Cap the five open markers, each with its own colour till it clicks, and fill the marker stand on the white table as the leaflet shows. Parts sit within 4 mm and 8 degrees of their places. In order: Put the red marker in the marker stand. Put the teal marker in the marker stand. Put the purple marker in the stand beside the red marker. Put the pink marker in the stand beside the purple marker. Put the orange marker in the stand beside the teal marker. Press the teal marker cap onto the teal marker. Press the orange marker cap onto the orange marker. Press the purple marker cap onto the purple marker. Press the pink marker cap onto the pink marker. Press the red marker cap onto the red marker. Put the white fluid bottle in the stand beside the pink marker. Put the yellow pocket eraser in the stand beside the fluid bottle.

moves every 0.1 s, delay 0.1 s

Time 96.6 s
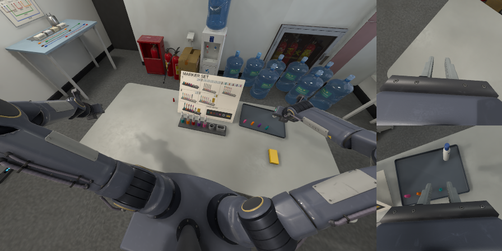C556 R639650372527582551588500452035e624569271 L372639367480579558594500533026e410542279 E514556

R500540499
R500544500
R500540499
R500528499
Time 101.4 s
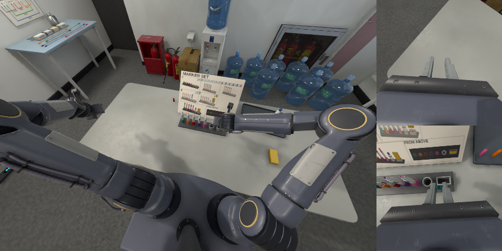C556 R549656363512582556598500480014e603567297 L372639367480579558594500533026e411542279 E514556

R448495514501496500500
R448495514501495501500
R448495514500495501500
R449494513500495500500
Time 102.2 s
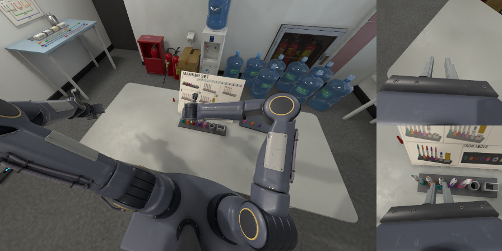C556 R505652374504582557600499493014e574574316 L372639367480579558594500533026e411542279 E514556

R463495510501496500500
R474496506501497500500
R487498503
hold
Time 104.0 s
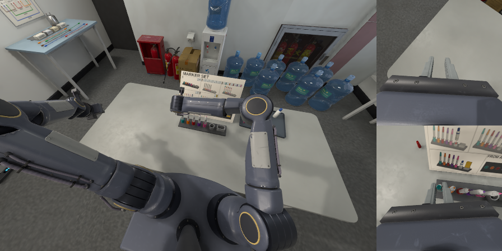C556 R490651384502582557600500497014e559580321 L373639367480579558594500533026e411542278 E514556

R501509501
R500511499
R501512499
R501511499
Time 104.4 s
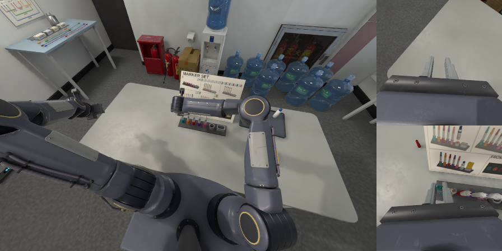C556 R490655385501582557600500498014e558582322 L373639367480579558594500533026e411542278 E514556

R501507498
hold
hold
hold
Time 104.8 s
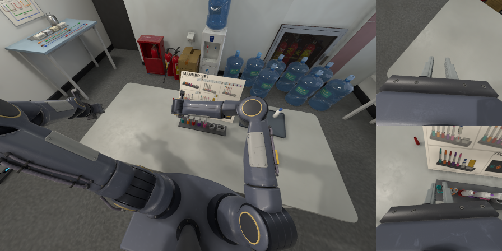C556 R491658385501582557600500498014e558584322 L373639367480579558594500533026e411542278 E514556

R500502500
R501505500
R501507499
R501508498
R501508498
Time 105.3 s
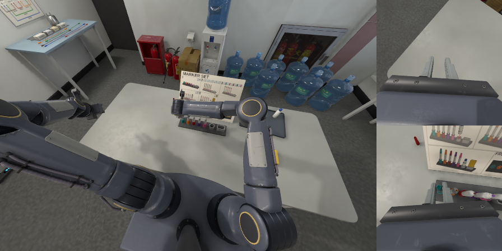C556 R490659386501582558600500498014e558584322 L373639367480579558594500533026e411542279 E514556

hold
hold
R501501499
R501495499
R501490499
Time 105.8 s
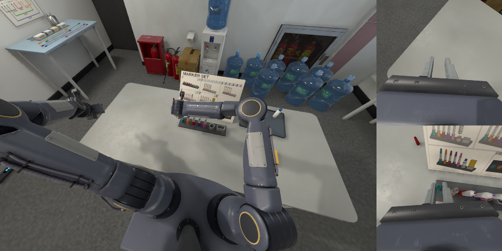C556 R490659386501582558600500498014e557584323 L372639367480579558594500533026e411542279 E514556

R501487498e503497499
R501491498
hold
hold
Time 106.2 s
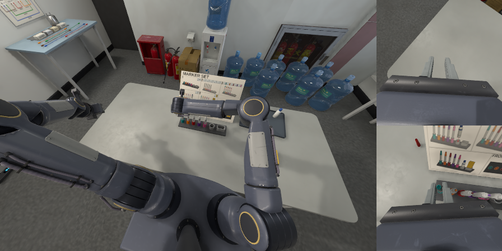C556 R491656385501582557600500498014e558583322 L373639367480579558594500533026e411542279 E514556

hold
R500503498
R500508498
R501509499
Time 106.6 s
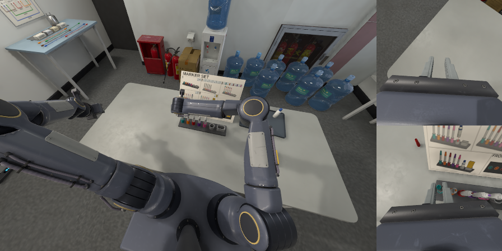C556 R490657385501582557600500498014e558583322 L373639367480579558594500533026e411542278 E514556

R501506499500500500511
R501503499
hold
hold
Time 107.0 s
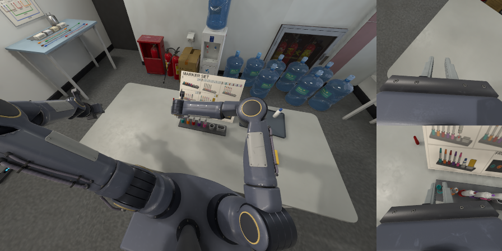C556 R491659385501582557600500498014e558585322 L373639367480579558594500533026e411542278 E514556

hold
hold
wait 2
R501488495
R504478490500501500510
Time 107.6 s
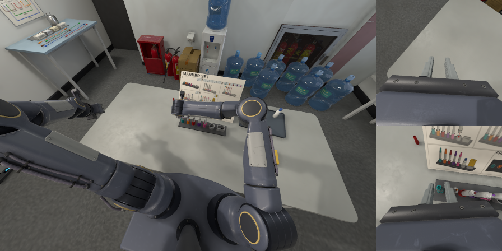C556 R491659385501582557600500498025e558585322 L373639367480579558594500533026e411542278 E514556

R517474487500502500500
R531478488500503500500
R544486491500504500500
R551493494500505500500
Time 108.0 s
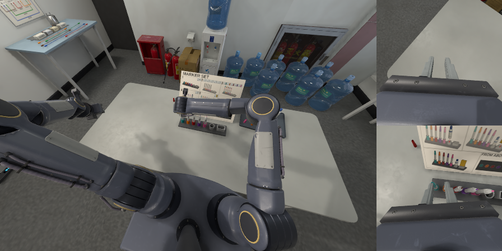C556 R497650381503582557600500496025e565577319 L373639367480579558594500533026e411542279 E514556

R555498496500505500500e540493487
R553498496500505500500
R555498495500505500500
R554498495500505500500
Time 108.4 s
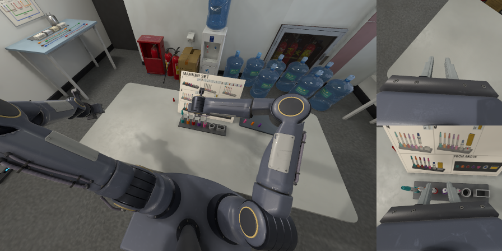C556 R519648380506582557599500489035e581573313 L372639367480579558594500533026e411542278 E514556

R555498496500505500500
R553498496500505500500e531495479
R553498496500506500500e530496478
R554498496500506500500e527495477
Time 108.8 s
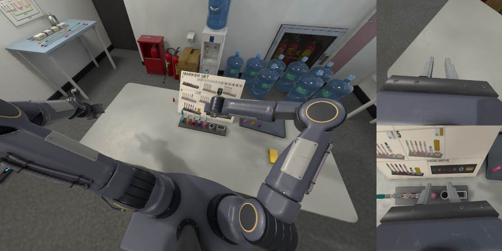C556 R542648379511582557598500481035e595569305 L372639367480579558594500533026e411542279 E514556

R555498495500505500500e525494476
R554498495500505500500e523495476
R555498495500505500500e521496476
R554499496500505500500e519497476
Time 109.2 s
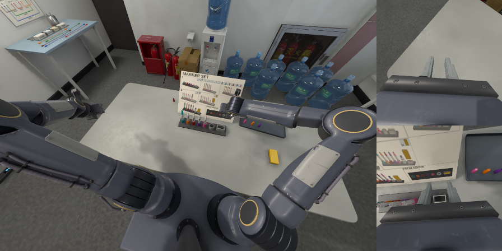C556 R564647377515582556597500474035e606567295 L372639367480579558594500533026e410542279 E514556

R553501497500505500500e517500479
R553505497500506500500e516503482
R552511499500506499500e515507487
R549517501500506499500
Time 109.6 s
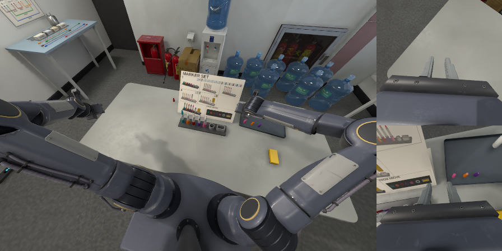C556 R587648377519582554594500466035e614567285 L372639367480579558594500533026e410542279 E514556

R546525503500506500500
R543531504500506500500
R536536505500506500500
R528536506501505500500
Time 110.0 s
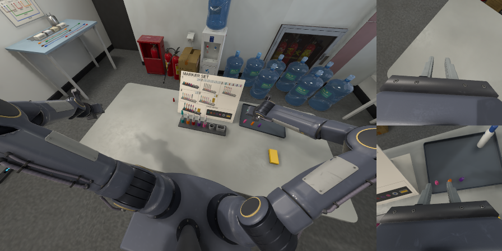C556 R606658378524582552591500458035e619573284 L372639367480579558594500533026e410542279 E514556

R521531505501504500500
R515522504500503500500
R507510502
hold
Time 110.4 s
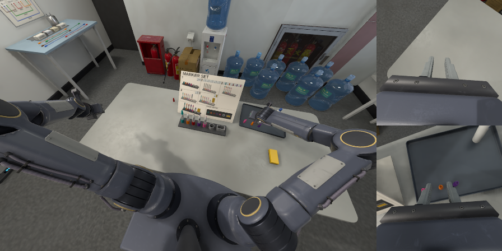C556 R615671381527582550588500453035e621582288 L372639367480579558594500533026e410542279 E514556

hold
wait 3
R499500499
hold
hold
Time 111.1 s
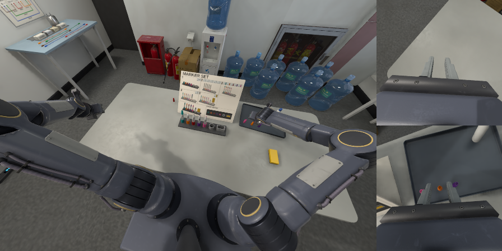C556 R616672381527582550588500453035e621583288 L372639367480579558594500533026e410542279 E514556

R500499499
hold
R500500499
R501506500
R501514501
R501519501e503517505
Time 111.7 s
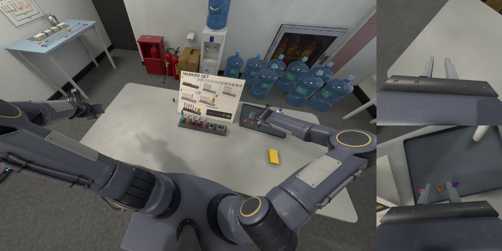C556 R616674381527582550588500453035e621584289 L372639367480579558594500533026e410542279 E514556

R502520501
R502518500
R501514500
R500507500
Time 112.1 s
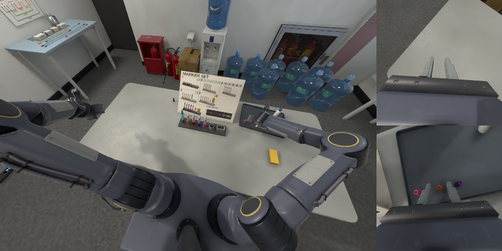C556 R616683382527582550588500453035e622590291 L372639367480579558594500533026e410542279 E514556

hold
hold
R500499499500500500465
hold
hold
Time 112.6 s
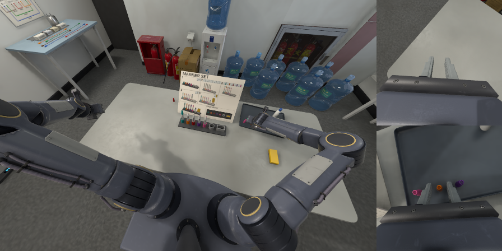C556 R616684382527582550588500453035e622592291 L372639367480579558594500533026e410542279 E514556

hold
hold
hold
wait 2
R501487499
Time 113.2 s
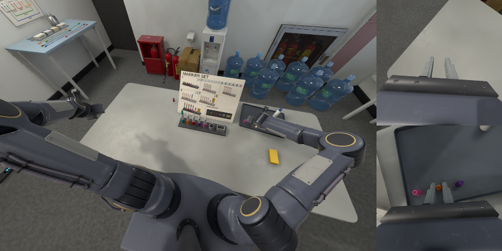C556 R616684382527582550588500453014e622592291 L372639367480579558594500533026e410542279 E514556

R500473498
R496459493
R492452487500499500500
R487452477500498500500
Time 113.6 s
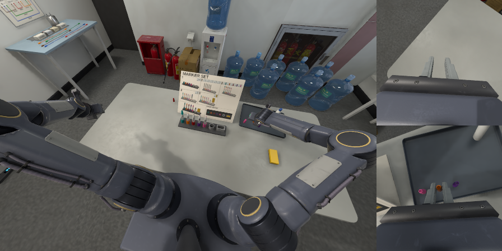C556 R615672380527582551588500453014e622584288 L372639367480579558594500533026e410542279 E514556

R481457469500497500500
R473464465500496500500e496466471
R466470467500494500500
R456479476499492500500
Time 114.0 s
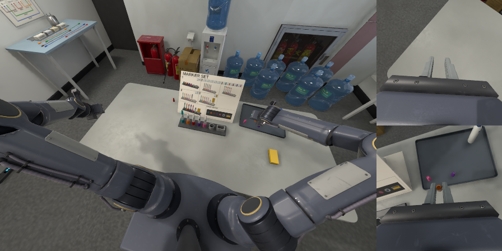C556 R606655368525582552590500457014e620568277 L372639367480579558594500533026e410542279 E514556

R449487488499491500500
R444494499500491501500
R443498506500490501500
R443500508500490500500e489508528
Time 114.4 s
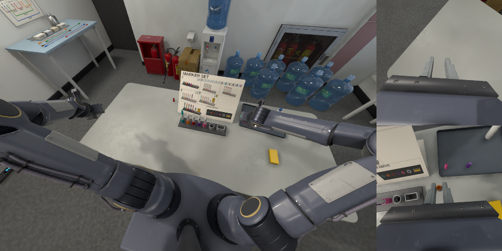C556 R585650364518582555595500469014e616561277 L372639367480579558594500533026e410542279 E514556

R443500508500490500500e488510530
R443500508500490500500e484510531
R442499508500489501500e481509530
R442499508500489501500e478509530
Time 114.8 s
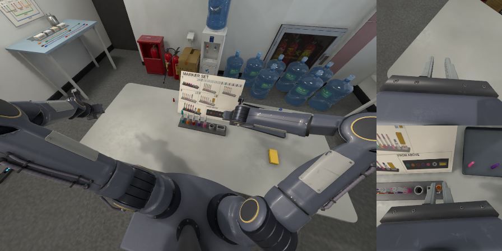C556 R561650368510582556599499484014e610565289 L372639367480579558594500533026e410542279 E514556

R444499508500490500500e476510530
R442500508500490500500
R442500508501489500500
R443499508501489500500
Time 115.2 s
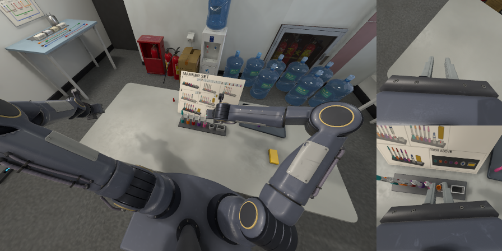C556 R536650371501582557600500499014e600569301 L372639367480579558594500533026e411542279 E514556

R443499508500490501500
R445499508500490501500e468513523
R448500507500490501500e469515521
R459499505501492500500
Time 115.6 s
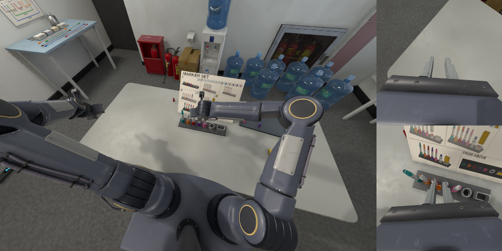C556 R512650375492582556599500514014e586573312 L372639367480579558594500533026e411542279 E514556

R470499503501495500500
R485499502
R495500500500499501500
hold
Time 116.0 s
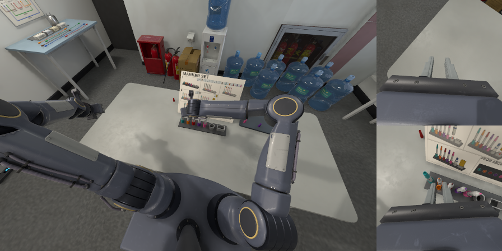C556 R501650376489582556598500520014e577576316 L373639367480579558594500533026e411542279 E514556

hold
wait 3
R502498499
hold
R501499499
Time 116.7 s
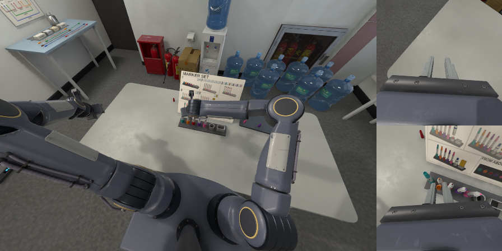C556 R502650376488582556598500520014e577576316 L372639367480579558594500533026e411542279 E514556

hold
hold
R499500505
R498500512
R498501514
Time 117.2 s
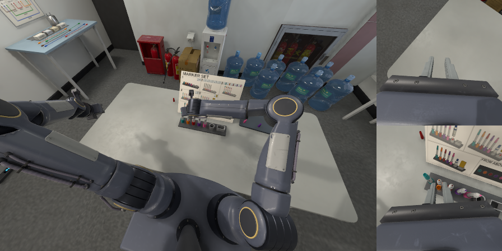C556 R501650378488582556598500520014e577576317 L372639367480579558594500533026e411542279 E514556

R498502512
R499504508
R499505504
R500508501
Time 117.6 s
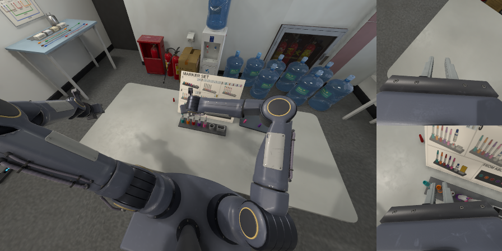C556 R500652383488582556598500520014e575579318 L372639367480579558594500533026e411542279 E514556

R500511499
R501512499
R501511499
R501507499
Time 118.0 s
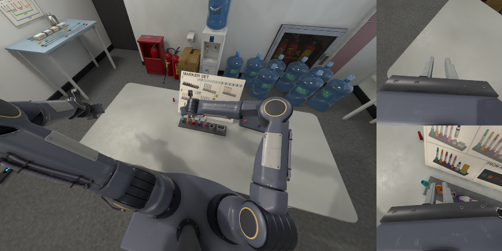C556 R500657383488582556598500520014e574581319 L372639367480579558594500533026e411542279 E514556

hold
hold
hold
R501502499
R501505499
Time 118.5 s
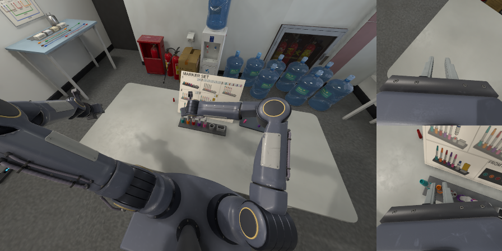C556 R500658383488582556598500520014e574582320 L372639367480579558594500533026e411542279 E514556

R501507499
R501509498
R501509498499500499500
hold
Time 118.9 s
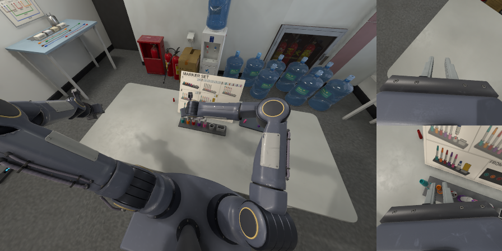C556 R500659383488581557598501520014e574583320 L372639367480579558594500533026e411542279 E514556

hold
hold
R502502499
R502496499
R502491499
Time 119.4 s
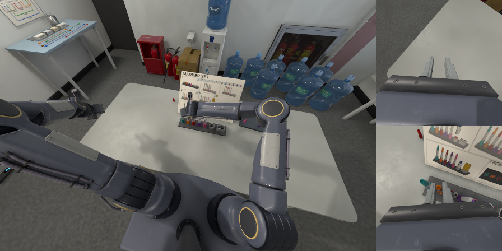C556 R500659383488582556598500520014e574583320 L372639367480579558594500533026e411542279 E514556

R502487498
R501490498
R501496499
hold
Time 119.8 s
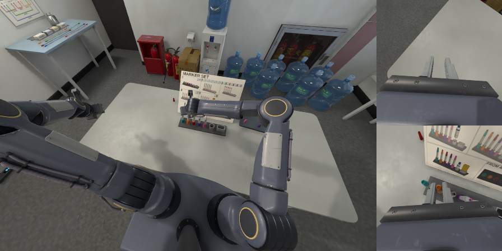C556 R500655383488582556598500520014e574580319 L372639367480579558594500533026e411542279 E514556

hold
R501504499
R501508499e500508503
R501509499
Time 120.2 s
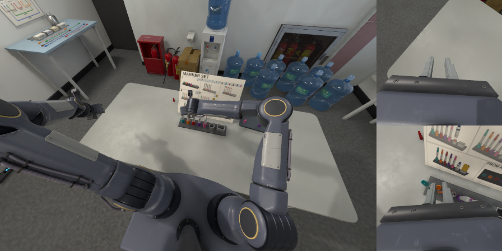C556 R500657383488582556598500520014e574581319 L372639367480579558594500533026e411542279 E514556

R502506499500500500511
hold
R501501499
hold
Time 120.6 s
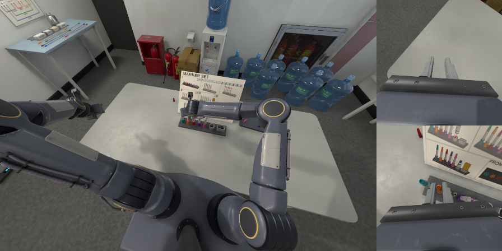C556 R500659383488582555598501521014e574583320 L373639367480579558594500533026e411542279 E514556

hold
hold
hold
hold
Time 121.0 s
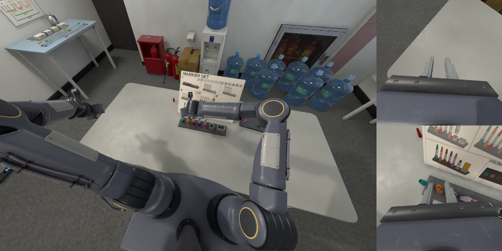C556 R500659383488582555598500520025e574583320 L372639367480579558594500533026e411542279 E514556

hold
R502487494
R507477489500501500510
R521474488500503500500
R537478489500505500500
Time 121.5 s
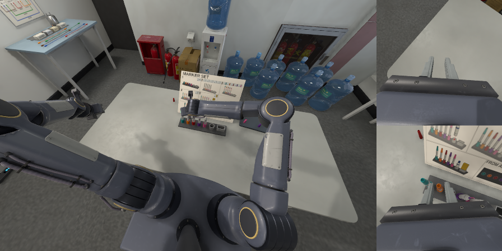C556 R501655381489582556598500520025e576580318 L373639367480579558594500533026e411542278 E514556

R550486492500507500500
R556494495500508500500
R558498497500508500500e535494479
R557498497500508500500e533495478
